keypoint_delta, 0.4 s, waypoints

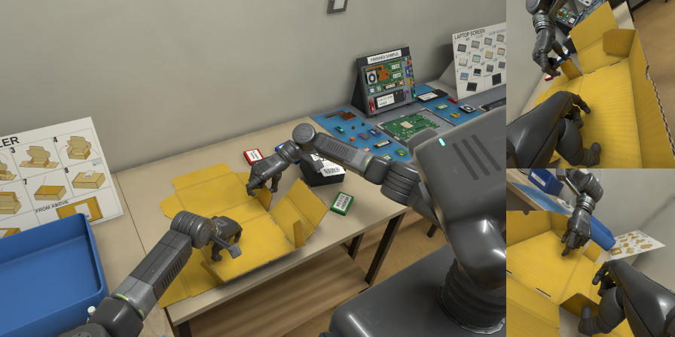R 37 733 739, -27 95 -15, -84 -31 -45, 26, tips 16 18 109, 16 74 109, 6 44 73, -9 40 65, -21 39 58. L -49 773 568, 1 100 4, -53 4 -85, 37, tips 10 -13 118, 15 -86 123, 6 -44 74, -10 -40 66, -22 -39 60. Base. Camera 1566, 2 65 76, 100 -2 0

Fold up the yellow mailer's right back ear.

R451509482485495492515506508t501509497i501494498m500499498r500500498l501501498 L499520499491498483502503502t499506501i499489500m500500500r500500501l500500500 B500500500
